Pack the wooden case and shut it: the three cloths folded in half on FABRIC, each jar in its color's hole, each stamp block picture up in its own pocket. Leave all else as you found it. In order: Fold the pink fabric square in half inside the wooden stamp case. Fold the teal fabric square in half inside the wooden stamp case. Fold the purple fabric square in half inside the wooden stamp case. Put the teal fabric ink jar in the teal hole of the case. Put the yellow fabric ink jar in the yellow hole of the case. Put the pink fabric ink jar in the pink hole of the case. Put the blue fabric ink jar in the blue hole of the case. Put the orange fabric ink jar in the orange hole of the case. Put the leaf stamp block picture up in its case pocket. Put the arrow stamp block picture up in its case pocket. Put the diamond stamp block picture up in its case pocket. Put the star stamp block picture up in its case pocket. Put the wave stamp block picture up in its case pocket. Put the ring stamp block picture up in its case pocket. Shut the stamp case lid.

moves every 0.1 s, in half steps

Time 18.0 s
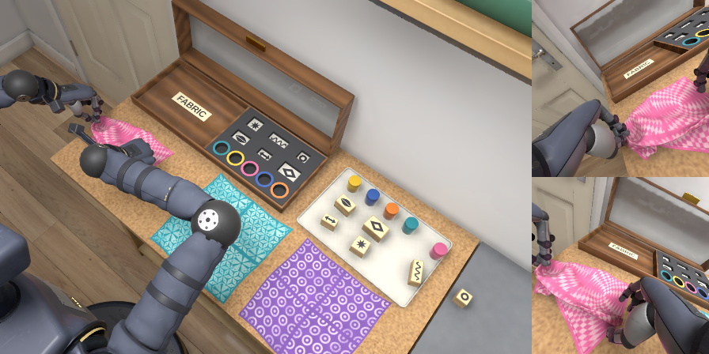C560 R421758410479597513567505574032t515514625i515579625m506544575r490540566l479539560e482701341 L390755443512599490436500424000t513456622i523451625m506444622r490456556l478458551e292723406

R499502498
hold
hold
R500502500
hold
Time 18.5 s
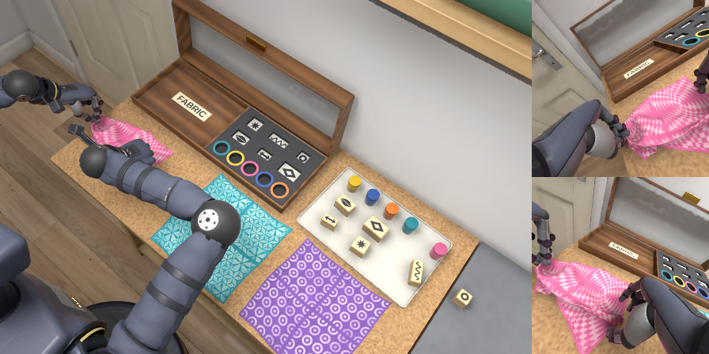C560 R421758410479597513567505574032t515514625i515579625m506544575r490540566l479539560e482701341 L390755443512599490436500424000t513456622i523451625m506444622r490456556l478458551e292723406

R500502500
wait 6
Rt500505500i500495500
hold
Rt500505500i500495500
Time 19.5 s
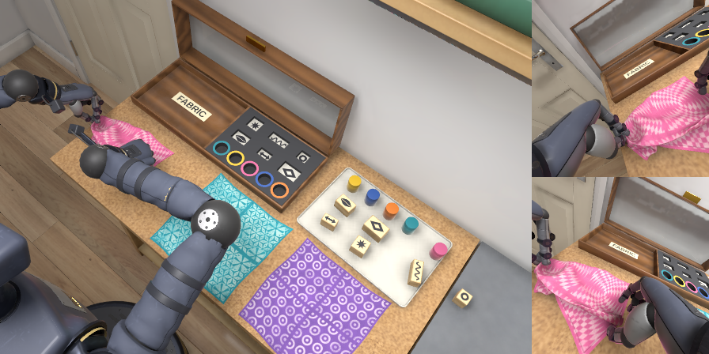C560 R421758410479597513567505574027t515517625i515575625m506544575r490540566l479539560e482702341 L390755443512599490436500424000t513456622i523451625m506444622r490456556l478458551e292723406

Rt500505500i500495500
Ri500495500
Rt500504500i500495500
Rt500505500i500495500
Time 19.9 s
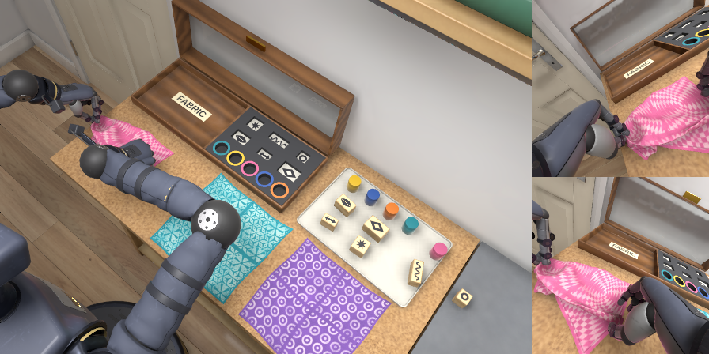C560 R421758410479597513567505574020t516522625i515570625m506544575r490540566l479539560e482702341 L390755443512599490436500424000t513456622i523451625m506444622r490456556l478458551e292723406

Rt499505500i499495500
Rt500505500i500495500
Rt499505500i500495500
Rt500505500i501495500
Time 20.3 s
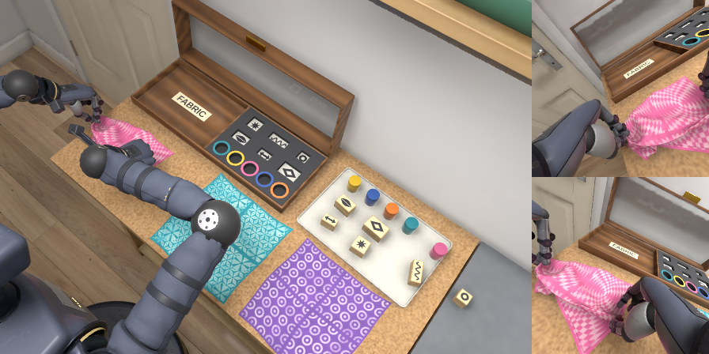C560 R421758410479597513567505574011t515528625i515564625m507544575r490540566l479539560e482702341 L390755443512599490436500424000t513456622i523451625m506444622r490456556l478458551e292723406

Rt500505500i501495500
Rt500505500i500495500
Rt500505500i500495500
Rt500505500i500495500
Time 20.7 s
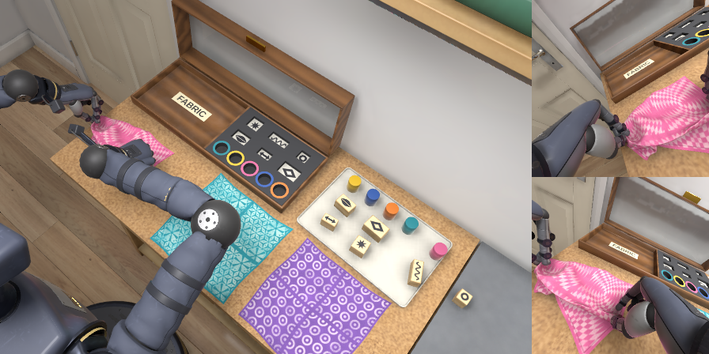C560 R421758410479597513567505574002t515534625i516558626m507544575r490540566l479539560e482702341 L390755443512599490436500424000t513456622i523451625m506444622r490457556l478458551e292723406

Rt500506500i501494500
Rt500506500i501494500
R500502500t500506500i501494499
Rt500507499i501494498
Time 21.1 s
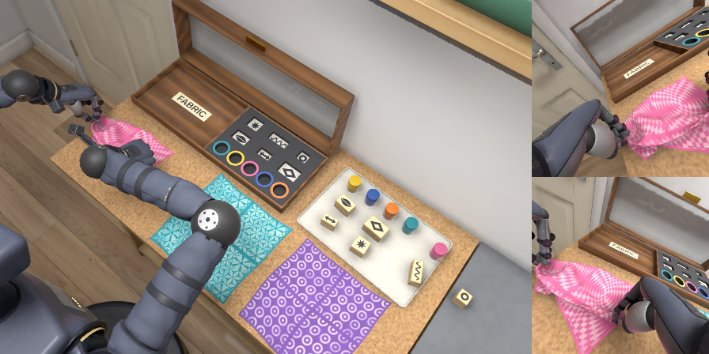C560 R421758410479597513567505574000t515539625i517553626m506544575r490540566l479539560e482702341 L390755443512599490436500424000t513456622i523451625m506444622r490457556l478458551e292723406

R500502500t500507499
R500502500t500507499
Rt501508497i501494498m500500499
Rt501514495i502488495m500500497r500500498l500500498
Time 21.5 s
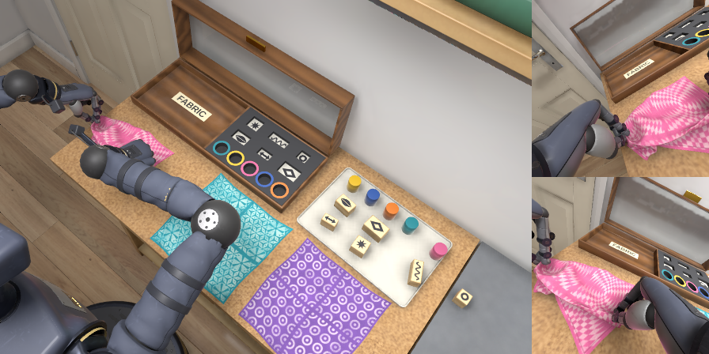C560 R421759410479597513567505574000t515539626i517550625m506544574r490540566l479539560e482702341 L390755443512599490436500424000t513456622i523451625m506444622r490456556l478458551e292723406

Rt502519493i503483493r500500497
Rt502520493m500500497r500500497l501500497
Rm500500497r500500497l501501497
Rm500500497r500500497
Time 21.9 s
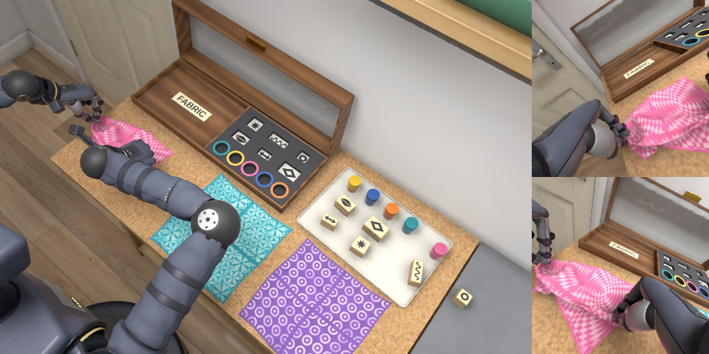C560 R421759410479597513567505574000t514539626i517547624m506544571r490540563l479539557e482702341 L390755443512599490436500424000t513456622i523451625m506444622r490457556l478458551e292723406

Rm500500497r500500497l500500498
Rm500500497r500500497l500500498
Rm500500497l500500498
Rm500500497r500501497l500501498
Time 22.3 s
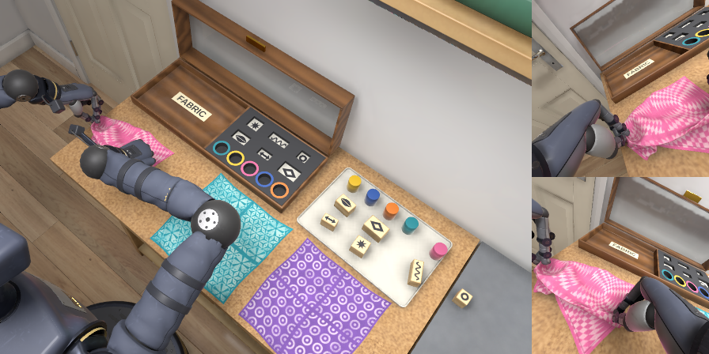C560 R421759410479597513567505574000t513539626i517547624m507544567r490540559l479540554e482702341 L390755443512599490436500424000t513456622i523451625m506444622r490456556l478458551e292723406

Rm500500497l500501498
hold
Rm500501498r500501499l500501499
Rl500501499
Rm500501499r499501499
Rr499501499
Rr499501499
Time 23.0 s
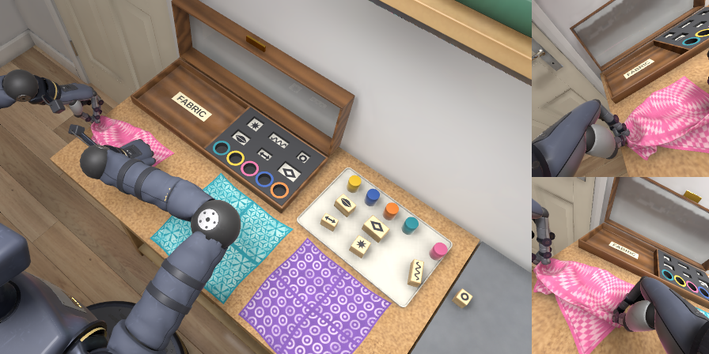C560 R421759410479597513567505574000t513539626i517547624m507545563r490542556l478542551e482702341 L390755443512599490436500424000t513456622i523451625m506444622r490457556l478458551e292723406

Rr500501499
hold
Rr500501500
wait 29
Rt503516494i502489495m500500501l500500501
Rt502500498i500506500m500499505r500498504
Rt501482500i498524502m500499509r500497508l501498504
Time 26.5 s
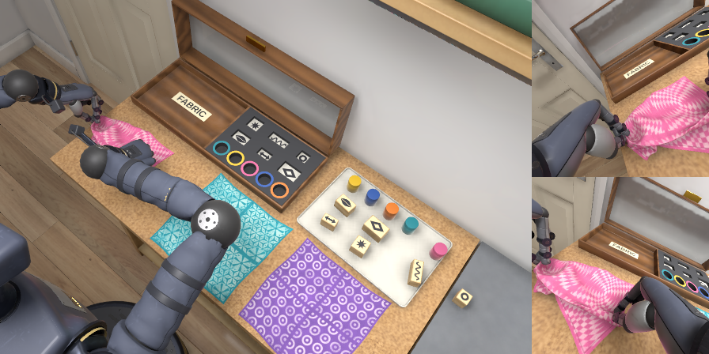C560 R421759410479597513567505574000t514540625i517550625m507545564r490543557l478542551e482702341 L390755443512599490436500424000t513456622i523451625m506444622r490456556l478458551e292723406

Rt501476499i498528500m500501508r500498506l501497507
Rm500500503
Rt500489499m500500502r500500502
Ri500504500m500499503r500500502l500500502
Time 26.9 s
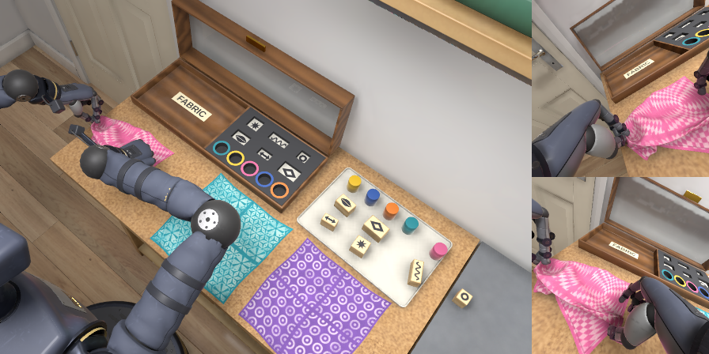C560 R421759410479597513567505574029t515516624i515577625m507544572r490540564l478539558e482702341 L390755443512599490436500424000t513456622i523451625m506444622r490456556l478458551e292723406

Rr500500502
Rr500500502
hold
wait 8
R498506501
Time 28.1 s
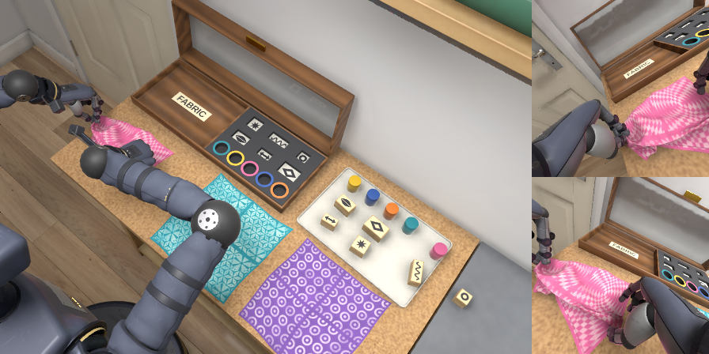C560 R421759410479597513567505574031t515515624i515578625m507544574r490540566l478539559e482702341 L390755443512599490436500424000t513456622i523451625m506444622r490457556l478458551e292723406

R496512501
R496516501500498500500
R495518504
R497516502
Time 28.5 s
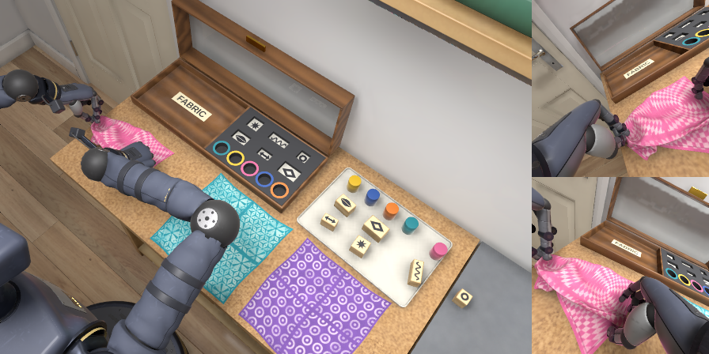C560 R420762410479597513567505574031t515515624i515578625m507544574r490540566l478539559e481704342 L390755443512599490436500424000t513456622i523451625m506444622r490457556l478458551e292723406

R496510501
R497506500
R500502500
hold
hold
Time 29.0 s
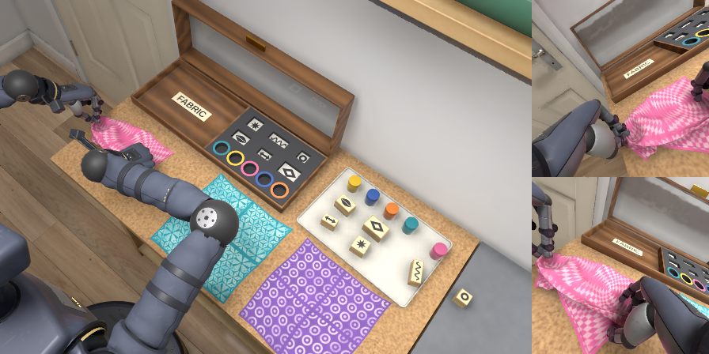C560 R419763410479597513567505574031t515515624i515578625m507544574r490540566l478539559e481704343 L390755443512599490436500424000t513456622i523451625m506444622r490456556l478458551e292723406

hold
hold
hold
R500500500
R500502500
hold
R500502500
hold
R500502500
R498504501
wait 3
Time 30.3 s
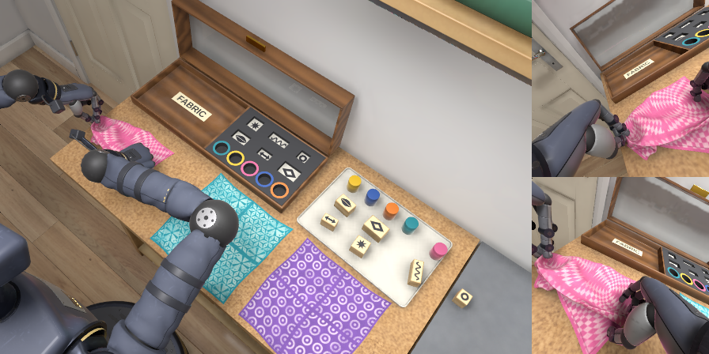C560 R419764411479597513567504574031t515515624i515578625m507544574r490540566l478539559e481705343 L390754443512599490436500424000t513456622i523451625m506444622r490456556l478458551e292723406

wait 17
Ri501500501
hold
hold
hold
Ri500501500
hold
hold
hold
hold
Ri500501499
hold
hold
hold
hold
hold
hold
Ri501500501
hold
hold
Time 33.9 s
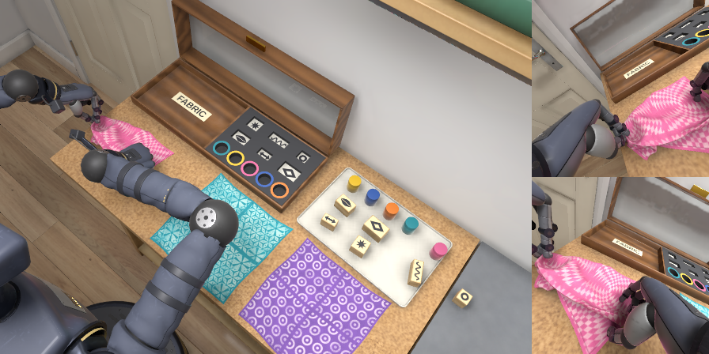C560 R419764411479597513567504574031t515515624i515578625m507544574r490540566l478539559e480705343 L390754443512599490436500424000t513456622i523451625m506444622r490457556l478458551e292723406

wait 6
Ri500501500
hold
hold
hold
hold
hold
Rt500505500i500495500
hold
hold
Rt500504500i500495500
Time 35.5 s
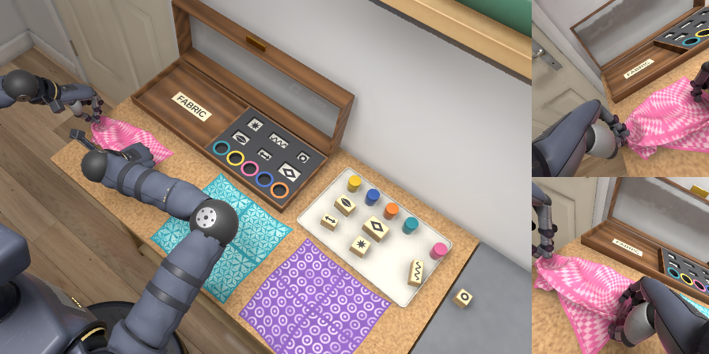C560 R419764411479597513567504574025t515520624i515576625m507544574r490540566l478539559e480704343 L390755443512599490436500424000t513456622i523451625m506444622r490456556l478458551e292723406

Ri500495500
Rt500503500i500495500
Rt500503500i500494500
Rt500504500i500494500
Ri500493500
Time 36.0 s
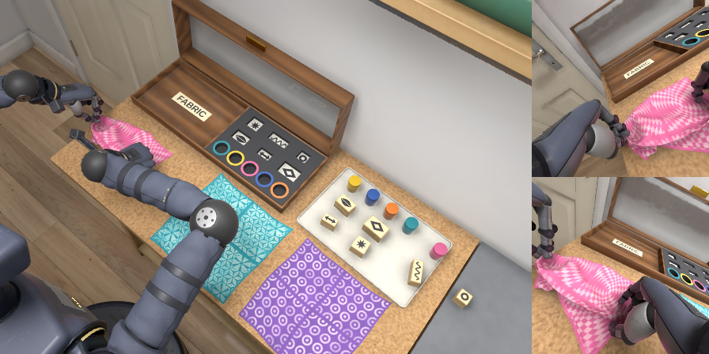C560 R419764411479597513567504574019t515524624i515573626m507544574r490540566l478539559e480704343 L390755443512599490436500424000t513456622i523451625m506444622r490456556l478458551e292723406

Rt500504500i500493499
Rt500504500i500492499
R499506498i500492499
Rt500504500
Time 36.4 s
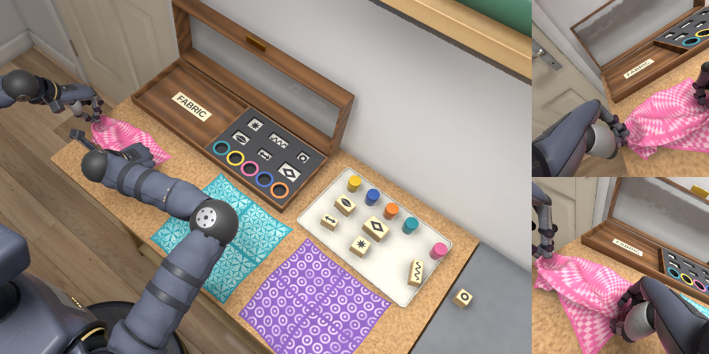C560 R419764411479597513567504574013t515528624i515568625m507544574r490540566l478539559e480705343 L390755443512599490436500424000t513456622i523451625m506444622r490457556l478458551e292723406

Rt500504500i501495500
Ri501495500
Rt500504500i501494500
Rt500504500i501493500
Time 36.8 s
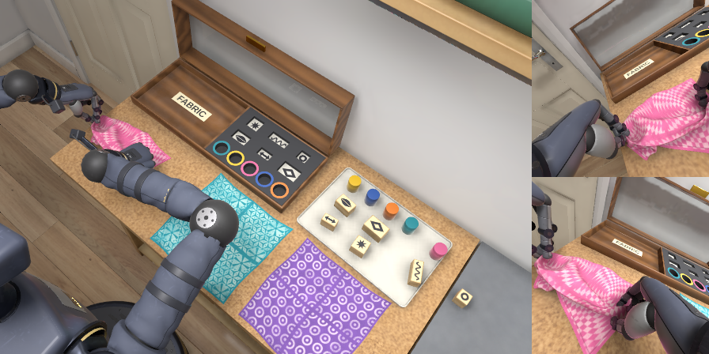C560 R419764411479597513567504574006t515532624i515564626m507544574r490540566l478539559e481705343 L390754443512599490436500424000t513456622i523451625m506444622r490457556l478458551e292723406

Rt500504500i501493499
Rt500504500i500496499
Rt500504500i500499499
Rt500505500
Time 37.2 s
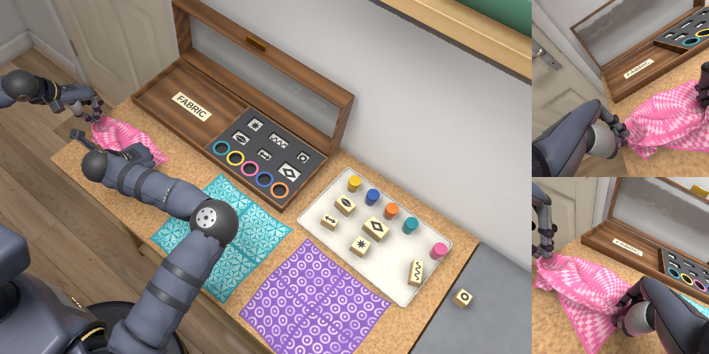C560 R419764411479597513567504574000t515537625i516560626m507544574r490540566l478539559e481705343 L390755443512599490436500424000t513456622i523451625m506444622r490457556l478458551e292723406

Rt500505500
Rt500505500
R499506498t500506500
Rt500506500
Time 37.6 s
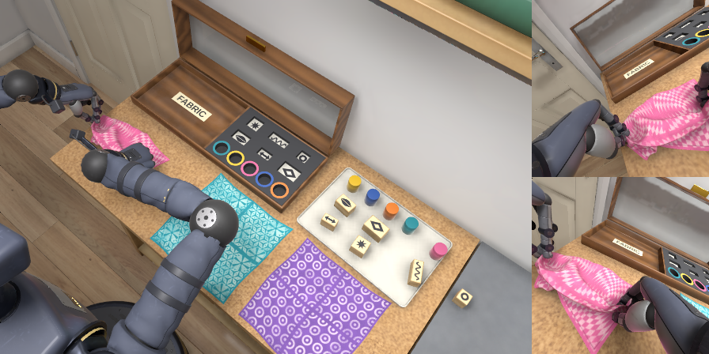C560 R419764411479597513567504574000t515541625i516561625m507544574r490540566l478539559e481705343 L389754443512599490436500424000t513456622i523451625m506444622r490456556l478458551e292723406

Rt500506499
Rt500505498i500495499
R500504500t501512496i502488497m500500497r500500498l501500498
Rt501517494i502483495r500500497
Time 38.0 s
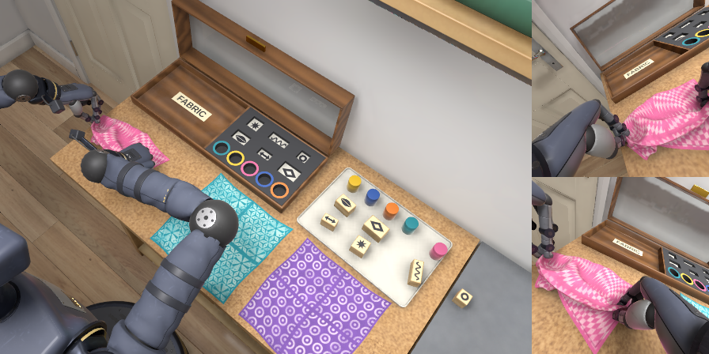C560 R419764411479597513567504574000t515543625i516561626m507544574r490540566l478539559e480705343 L389755443512599490436500424000t513456622i523451625m506444622r490456556l478458551e292723406

R500506500i503483495m500500497l501501497
Rm500500497r500500497
Rm500500497r500500497l501500498
Rt501519493i502483494m500500497l500500498
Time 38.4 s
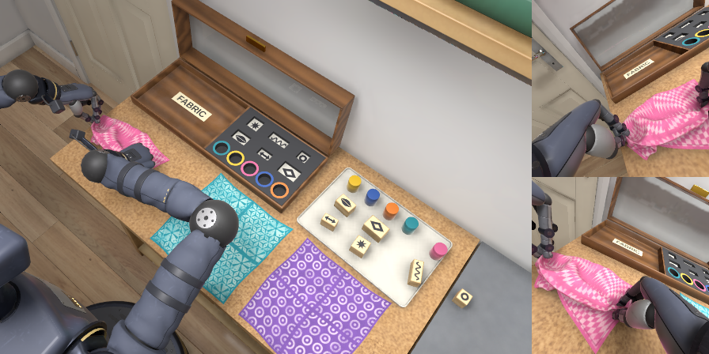C560 R419764411479597513567504574000t516543625i516559626m507544570r490540562l479540556e481705343 L390754443512599490436500424000t513456622i523451625m506444622r490456556l478458551e292723406

R499504498m500500497r500500497l500500498
Rm500500497l500500498
Rm500500497r500501497l500501498
Rm500500497l500501498
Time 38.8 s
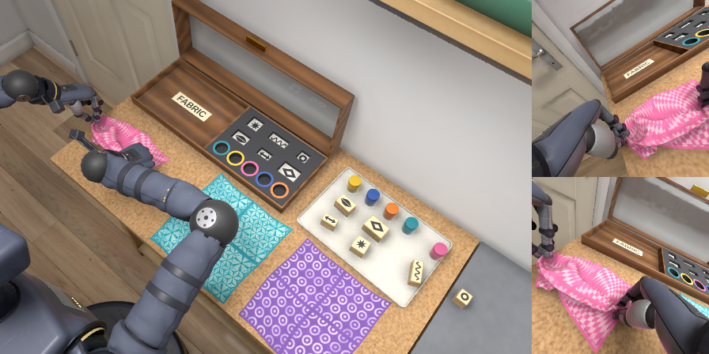C560 R419764411479597513567504574000t515543625i516559626m507544566r490540559l479540553e481705343 L389755443512599490436500424000t513456622i523451625m506444622r490456556l478458551e292723406

Rm500500497r500501498l500501498
Rm500501498r500501498
Rm500501498l500501499
Rr500501499
R500504500r499502499
hold
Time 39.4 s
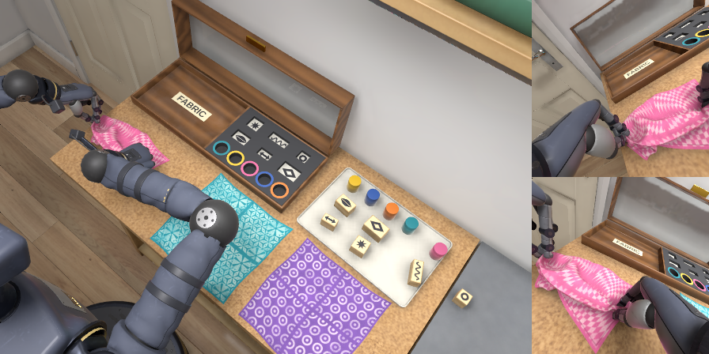C560 R419764411479597513567504574000t515543625i516559626m507545562r490543556l478542551e481705343 L389754443512599490436500424000t513456622i523451625m506444622r490456556l478458551e292723406

hold
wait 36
R502498499 L500496500
R504492499 L502490499
R508484501500498500500 L503484498
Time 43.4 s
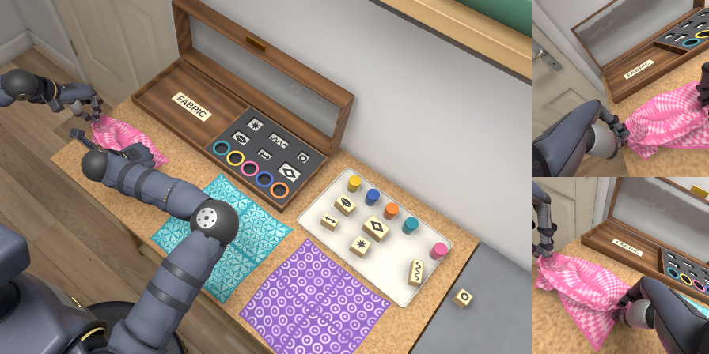C560 R420763411479597513567505574000t515543625i516559626m507545562r489543556l478542551e481704343 L390753443512599490436500424000t513456622i523451625m506444622r490457556l478458551e292723406

R510476500499498498500 L503478498
R513468500500498497500 L506474498
R514464499500498497500 L506470498501498502500e509484506
R517462499499498496500 L508468497
